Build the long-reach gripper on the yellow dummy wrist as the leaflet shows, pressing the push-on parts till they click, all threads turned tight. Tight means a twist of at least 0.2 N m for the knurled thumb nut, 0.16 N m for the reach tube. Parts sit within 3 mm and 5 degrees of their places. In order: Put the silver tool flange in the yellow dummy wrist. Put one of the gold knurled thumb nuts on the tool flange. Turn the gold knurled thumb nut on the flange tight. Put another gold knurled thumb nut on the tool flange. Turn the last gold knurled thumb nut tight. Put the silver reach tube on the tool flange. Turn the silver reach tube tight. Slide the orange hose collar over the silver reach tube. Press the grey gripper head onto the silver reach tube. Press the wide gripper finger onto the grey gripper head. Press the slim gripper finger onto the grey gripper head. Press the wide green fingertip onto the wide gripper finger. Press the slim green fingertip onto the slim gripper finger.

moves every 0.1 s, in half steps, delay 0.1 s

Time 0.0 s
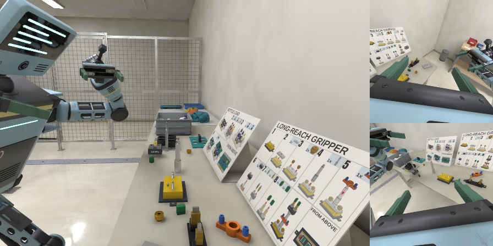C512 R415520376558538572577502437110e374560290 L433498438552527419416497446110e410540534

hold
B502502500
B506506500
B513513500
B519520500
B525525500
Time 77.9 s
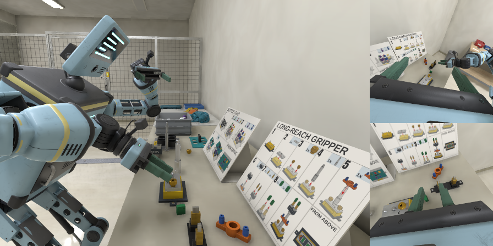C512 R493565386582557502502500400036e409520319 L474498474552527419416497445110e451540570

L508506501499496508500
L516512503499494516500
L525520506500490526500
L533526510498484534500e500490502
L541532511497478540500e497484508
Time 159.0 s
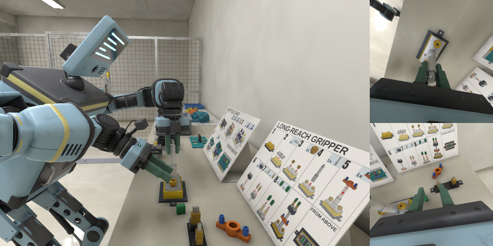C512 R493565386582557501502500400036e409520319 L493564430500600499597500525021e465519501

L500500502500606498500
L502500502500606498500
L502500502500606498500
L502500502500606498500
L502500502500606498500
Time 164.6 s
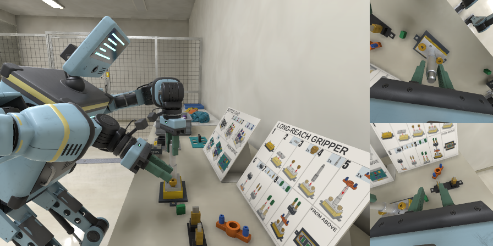C512 R493565386582557501502500400036e409520319 L493565430501600499447501585031e464516501

L500500500
hold
hold
L500500500500512500500
L500500500500532500500
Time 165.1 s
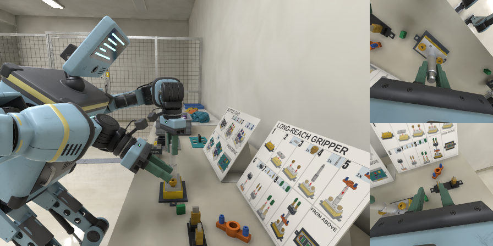C512 R493565386582557501502500400036e409520319 L493565430501600499447501585021e464516501

L500500500500556500500
L500500500500582500500
L500500500500598500500
L500500500500602500500
L500500500500602498500
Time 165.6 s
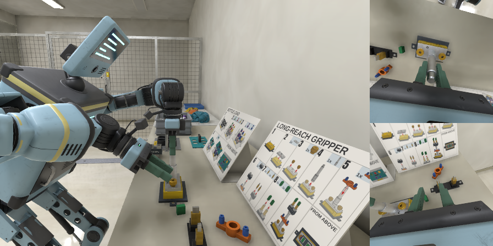C512 R493565386582557501502500400036e409520319 L493565430501600499503501600021e464517501

L500500500500602498500
L500500500500602500500
L500500500500604498500e500496500
L500500500500604498500
L500500500500602500500
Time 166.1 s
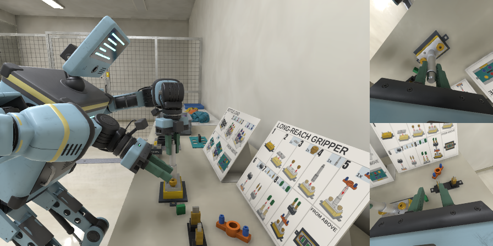C512 R493565386582557501502500400036e409520319 L493565430501600499588500548021e465518501

L500500500500602498500
L500500500500604498500
L502500500500604498500
L502500500500602498500
L502500500500602498500
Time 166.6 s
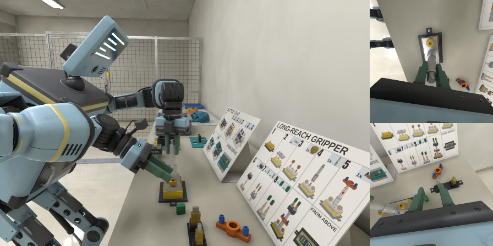C512 R493565386582557501502500400036e409520319 L493565430500600499594499465021e465520501

L502500500500602498500
L502500500500602498500
L502500500500602498500
L502500500498604498500
L502500500498604498500
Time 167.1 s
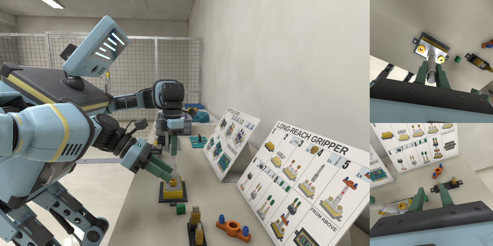C512 R493565386582557501502500400036e409520319 L493565430500600500527500404021e465521501

L502500500500602498500
L502500500498602498500
L502500500498592498500
L500500500500574498500
L500500502500554500500
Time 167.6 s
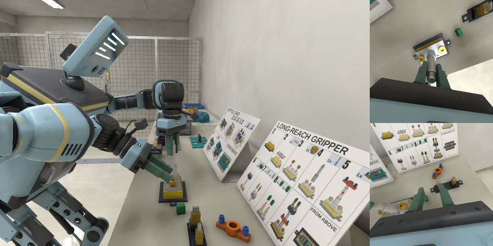C512 R493565386582557501502500400036e409520319 L493565430501600499435500424022e465522501

L500500502500536500500
L500500502500526500500
L500500500500522500500
L500500500500518500500
hold
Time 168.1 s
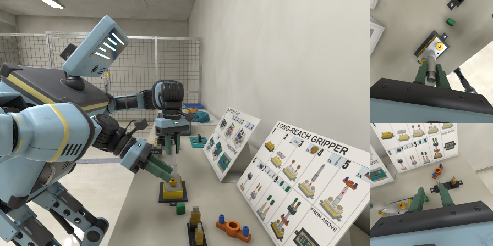C512 R493565386582557501502500400036e409520319 L493565430501600499417500444022e465523501

hold
L500500502500504500510
hold
hold
hold
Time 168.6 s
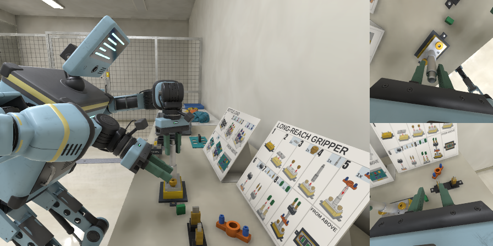C512 R493565386582557501502500400036e409520319 L493565430501600499415500447032e465523501

L500498498
L500490500
L500480500
L500464500
L500448500
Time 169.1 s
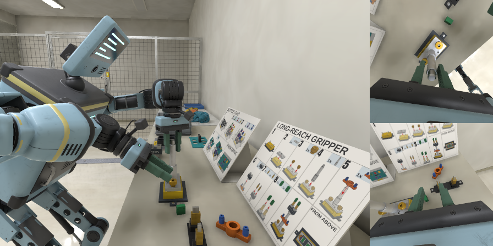C512 R493565386582557501502500400036e409520319 L493563430501600499415500448032e465521501

L500440500
L500444502
L498458500
L500474500
L500488500
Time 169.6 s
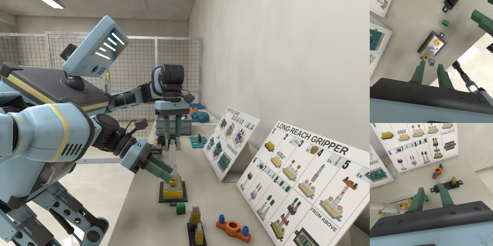C512 R493565386582557501502500400036e409520319 L493549430501600499415500448032e463514499

hold
hold
L500500500
R500500500500500500504 L500500500502498500500
R505500497502496500500 L499498504502496500500
R513502494502492502511 L501496508502490502500
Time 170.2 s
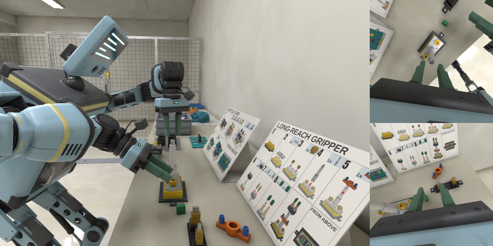C512 R494565386582557502503500400040e408520319 L493547430501600499415500447032e463513498

R522506492499484506500 L502490514506482503500
R530508489499476506515 L501486520507476505500e493476503
R535508484499472506500 L498484524509470506500e491466507
R538508482499470508517e494506497 L500484526509466508500e490470508
R543508485499468508500 L500484526507466507500
